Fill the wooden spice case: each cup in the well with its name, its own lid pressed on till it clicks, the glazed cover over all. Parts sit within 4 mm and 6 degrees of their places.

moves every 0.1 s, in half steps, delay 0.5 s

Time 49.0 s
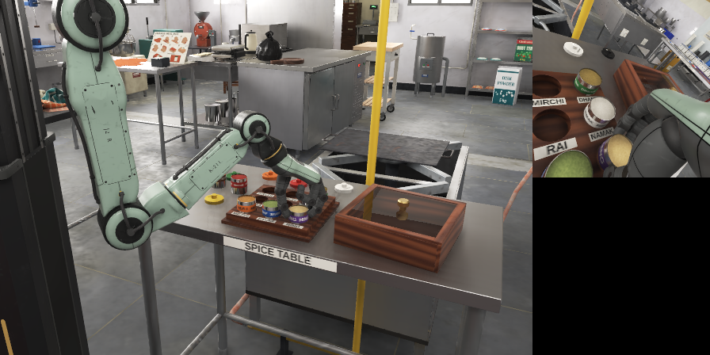C521 R520623518500600500597500524042t519524648i531586650m508586650r486551567e425607472

R436454536498488500500t500494500i500507500m500507500r500499503
R416478544498484501500t500491500i500510500m500510500r500498507
R408496548500482502500t500492500i500509500m500509500r500497508
R406508548501482502500r500498508
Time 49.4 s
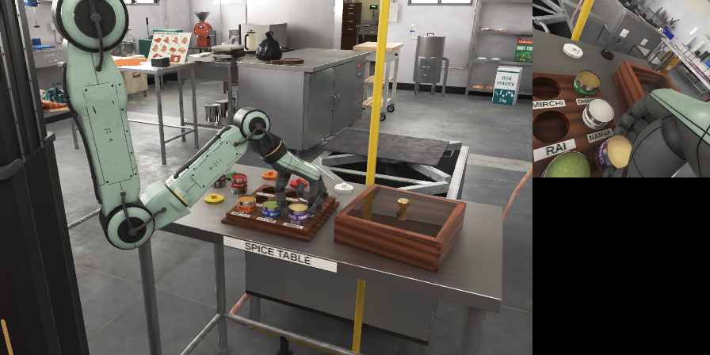C521 R520619518500600500597500524046t519522649i531587650m508587650r486551567e426607473

R405512543501484502500
R403512543501482502500r500500503
R402512540501482502500r500501502
R401512536500482502500
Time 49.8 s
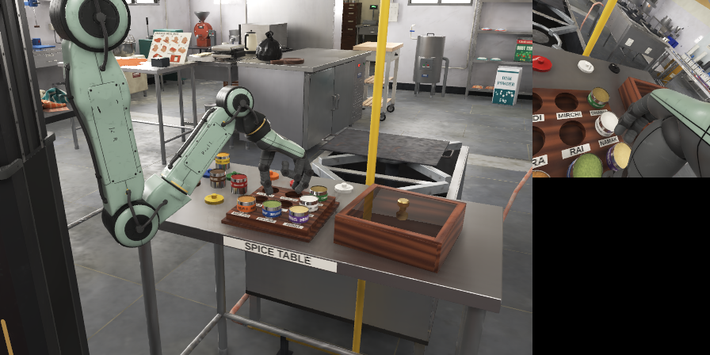C521 R508609525501600500595499531058t519518649i531594650m508594650r486550570e426607474

R401512534500482502500r500500501
R404510531501484502500
R407510527501484504500
R408512525501484504500
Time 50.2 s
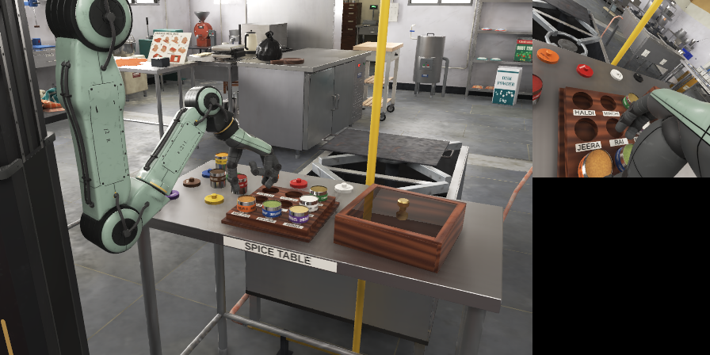C521 R487611536501600500590499543068t519513649i531599650m508599650r486548578e418607467

R406512523501484502500
R405510518500484502500
R405510518499484504500
R405510518499482504500
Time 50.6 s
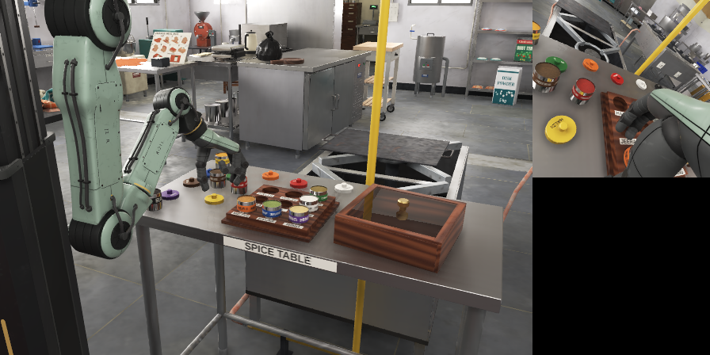C521 R463613544502600500583499555068t519512649i531599650m508599650r486548580e417607458

R405510518501482502500
R410510515501484502500
R425508511499488504500
R449506506499492504500
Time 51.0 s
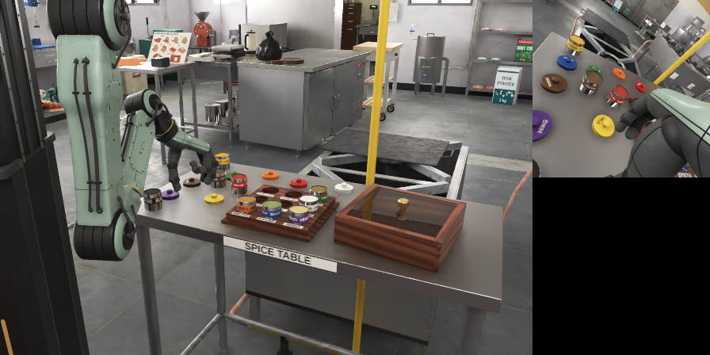C521 R445615549502600500577499564068t519512649i531599650m508599650r486548580e420606455

R476504505
R496502501500498502500
R500500500
hold
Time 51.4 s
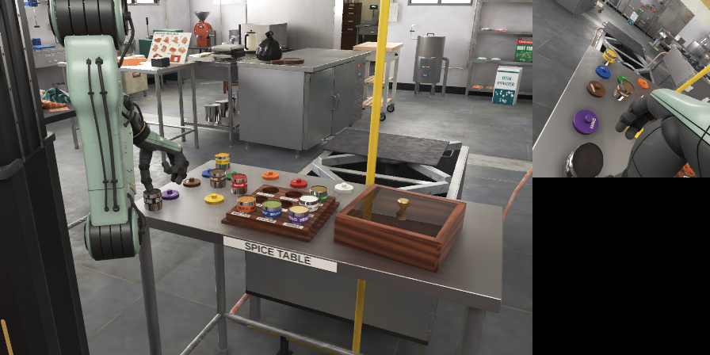C521 R425617553501600501569499573068t519512649i531599650m508599650r486548580e424607457

hold
R500522500t500502500i500499500m500499500
R500544500t500505500i500495500m500495500
R500540500t500508500i500492500m500492500
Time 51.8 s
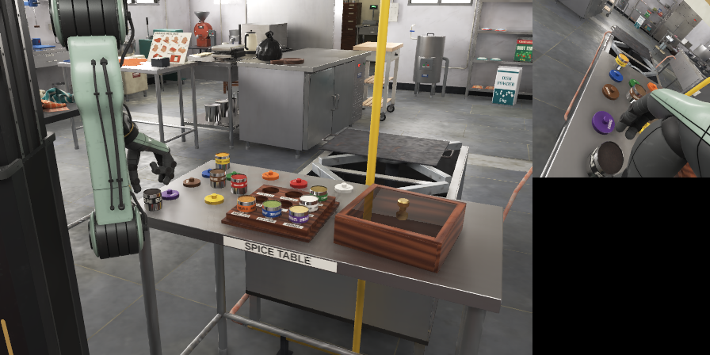C521 R419618554500600500566500575068t519512649i531599650m508599650r486548580e424607459

R500526500t500510500i500490500m500490500
R500514500t500511500i500489500m500489500
Rt500510500i500494500m500494500
Rt500499500i500499500m501500500
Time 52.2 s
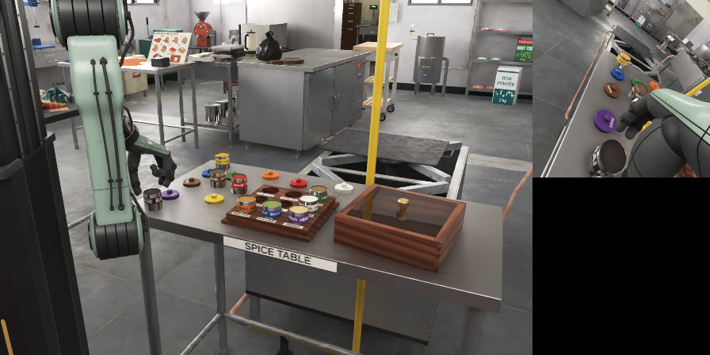C521 R418621554500600500566500575067t519513649i531599650m508599650r486548580e424607458

Rt500504499i499497499m500497499r500500499
R500498500t501512498i499493499m500493498r500500496
R502490500t501519496i499491498m499490497
R514470501500502500500r500500496
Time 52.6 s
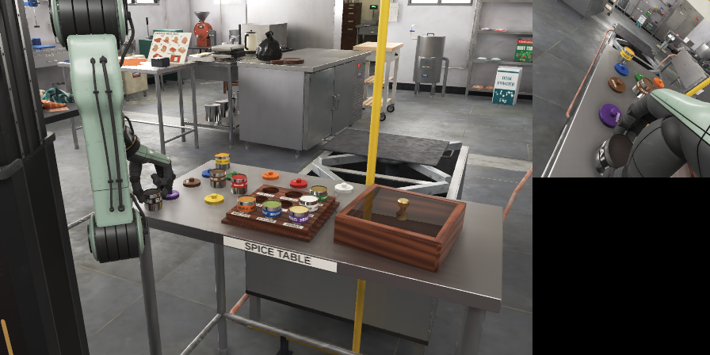C521 R418626554500600500566500575045t519524649i531587650m508588650r486548580e426606455

R532452504500504500500t501519496i499490498m500489497r500500497
R560454506500506500500r500500497
R585466506500508500500r500501497
R595476506500510500500r500501497
R596480504500512498500
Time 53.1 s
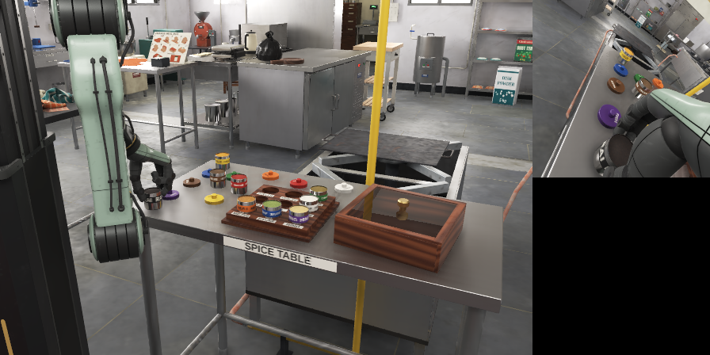C521 R419625554500600500566500575043t520525648i531586650m508587650r487548576e426606455

R596482502501512496500r500501497
R598484503500510498500
R599484499500510498500
R600482495499512498500r500501498
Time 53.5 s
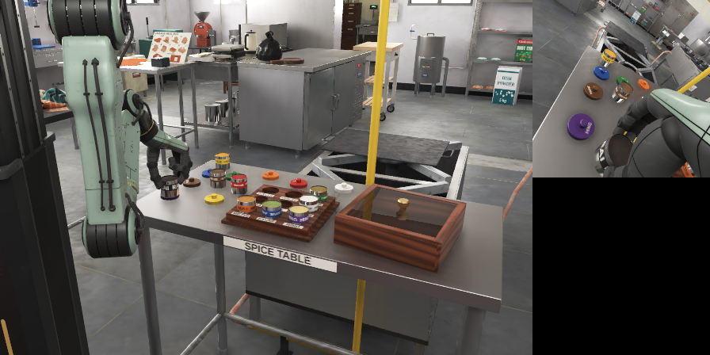C521 R434616555499600500570501572042t519525648i531586650m508586650r486549572e422607459

R598482493499512498500
R599482491500512498500
R598482486501512496500
R597482482501510496500
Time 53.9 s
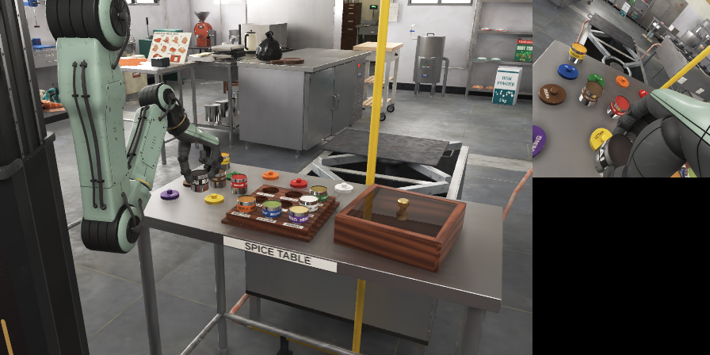C521 R455612555499600500575501566042t519525649i531586650m508586650r486550569e420607465

R596482478499510498500
R596484476499512498500
R594492475500512498500
R590500474500510498500
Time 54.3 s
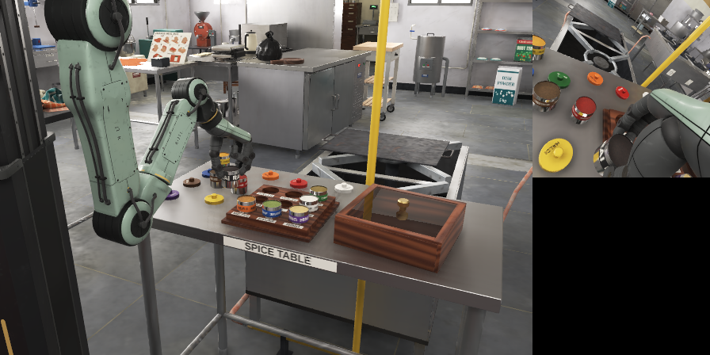C521 R477608553499600500581501559042t519525649i531586650m508586650r486551567e423607474

R567516479500508498500
R536530488
R514524495499502498500
hold
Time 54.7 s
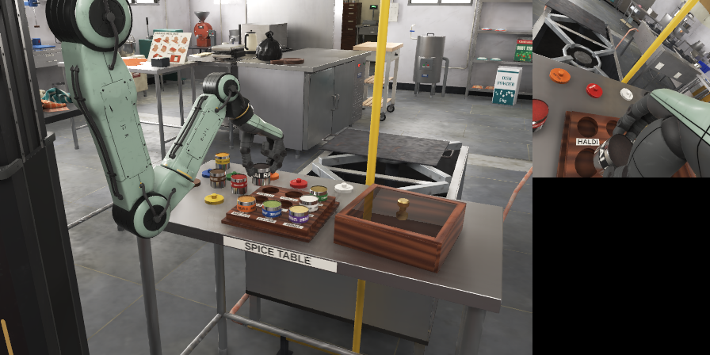C521 R498605547500600500585500552042t519525649i531586650m508586650r486551567e431606481

hold
hold
R500520500
R500538502
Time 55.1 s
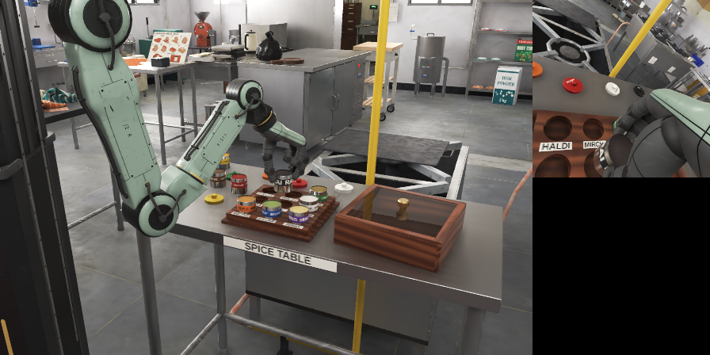C521 R511609543499600500587500548042t519525649i531586650m508586650r486551567e436606482

R500542502
R500536500
R500532500
R500528500
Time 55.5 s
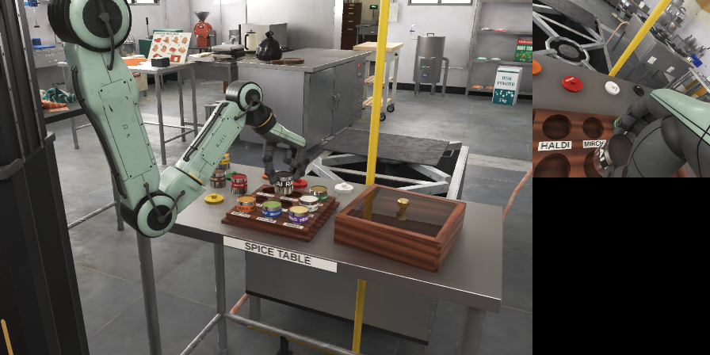C521 R511610543500600500588500548042t519525649i531586650m508586650r486551567e435606482

R498524500
R498518500
R500510500
hold
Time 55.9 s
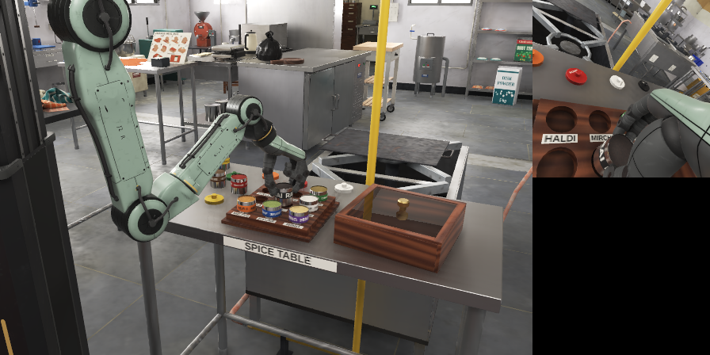C521 R511618543500600500588500548042t519525649i531586650m508586650r486551567e431607479

hold
Rt501510499i499495500m500495499
R500500500t500501500i500500501m500499500
R500498500t500499500i500501500m500501500
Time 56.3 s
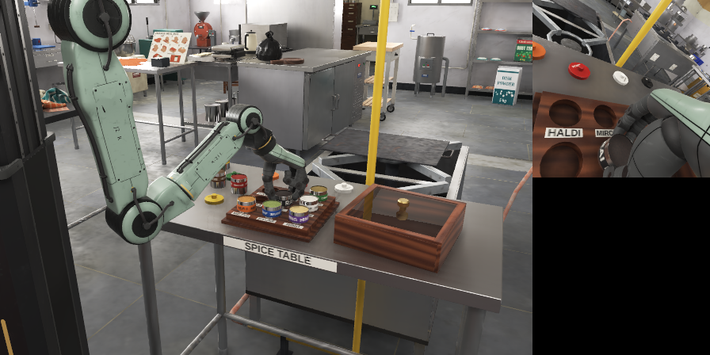C521 R511623543500600500588500548042t519525648i531586650m508586650r486551567e429607476

R500492500
R498464501t500499500i500501499m500501500
R492438508m500501500
R467444535t500496500i500505500m500505500r500500501
R440468560t500493500i500509500m500508500r500498506
R429484573t500491500i500511500m500510500r500497508
R427492575r500498508
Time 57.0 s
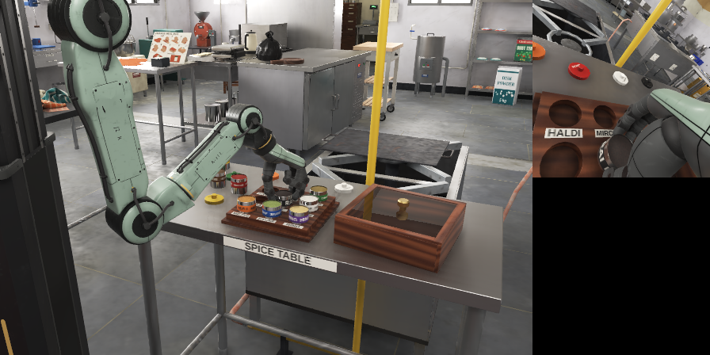C521 R511623543500600500588500548046t519522649i531587650m508588650r486551567e429607477

R427496575r500500506
R427498573r500500504
R427500573
R427498575
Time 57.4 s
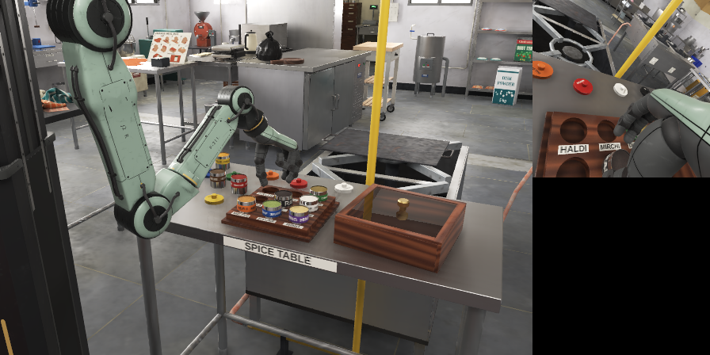C521 R502612553501600500588499548058t519517649i531594650m508594650r487550571e432606483

R427498575r500500501
R427502575
R427510573
R433518566
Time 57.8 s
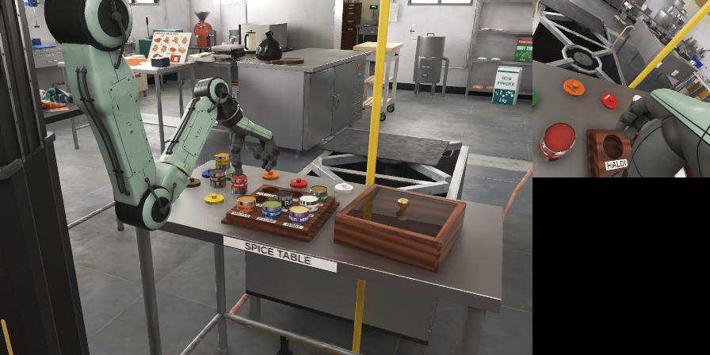C521 R488611568501600500588499548068t519513649i531599650m508599650r487549578e431605489

R452528546
R473534526
R491524510
hold
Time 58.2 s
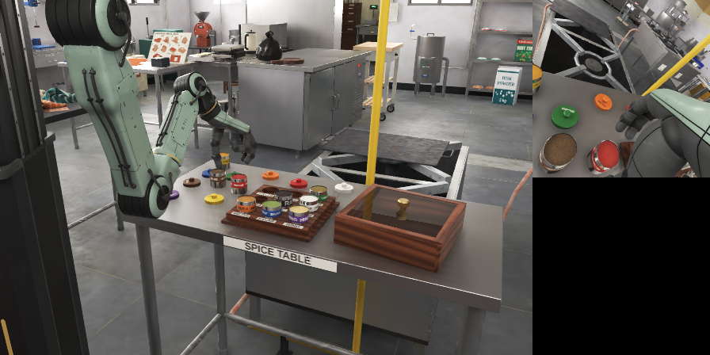C521 R472611585501600500588500548068t519512649i531599650m508599650r487548580e428603498

hold
hold
R500522498t500502500i500498500m500498500
R500542498t500505500i500494500m500494500
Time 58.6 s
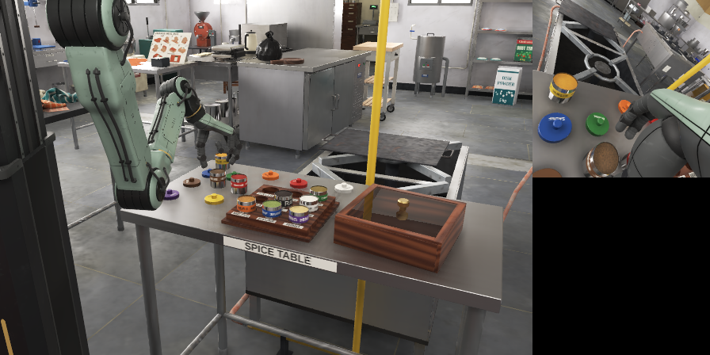C521 R461617596501600499588500548068t519512649i531599650m508599650r487548580e425602503

R500540498t500509500i500491500m500491500
R500526500t500511500i500490500m500490500
R500512500t500511500i500489500m500489500
Rt500510500i500495500m500494500
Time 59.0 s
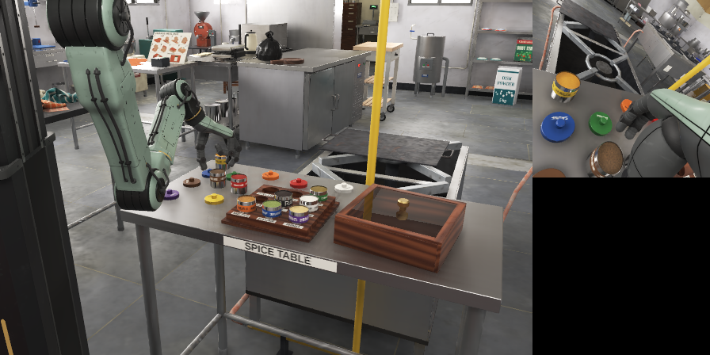C521 R461618596500600500588500548068t519512649i531599650m508599650r487548580e425602503

Rt500499500i499500500m500499500
Rt501506498i499498499m500497498r500500499
R500498500t501513497i499493499m500493497r500500496
R500490500t501519496i499491498m499491497
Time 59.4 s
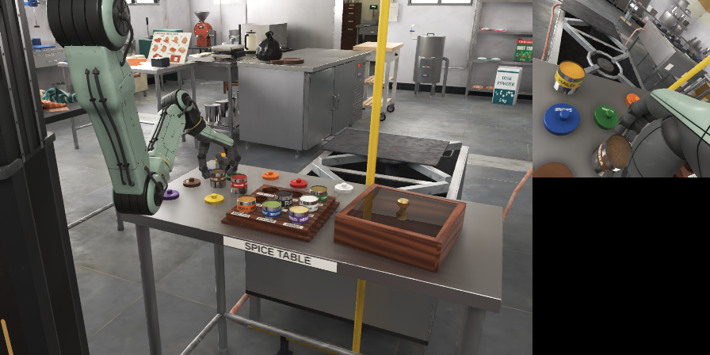C521 R461626596500600500588500548051t519520649i531591650m508591650r487548580e425603500

R500462498r500500496
R506432493t501519496i499490498m500490497r500500497
R518418478r500500497
R533422458r500501497
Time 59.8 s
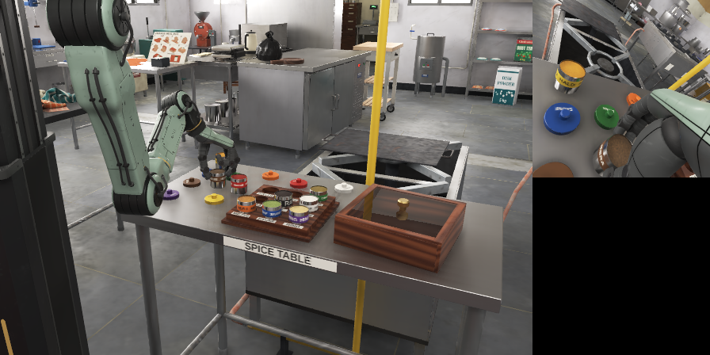C521 R461626596500600500588500548045t519523649i531587650m508587650r487548580e425603499

R547440439r500501497
R559462426
R563480418r500501497
R563490416
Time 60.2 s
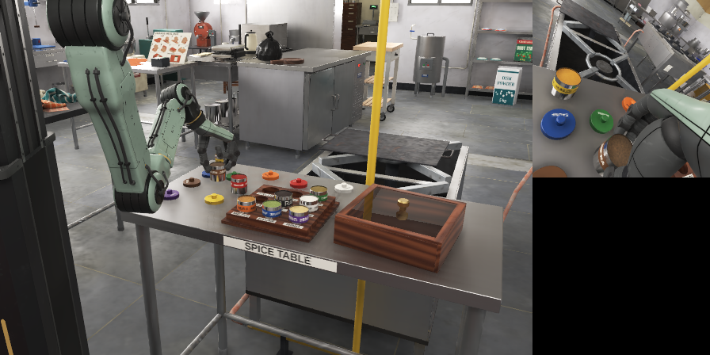C521 R461618595500600500588500548042t519525648i531586650m508586650r487548575e426602502

R563494416
R565496419r500501498
R565504419
R559512424
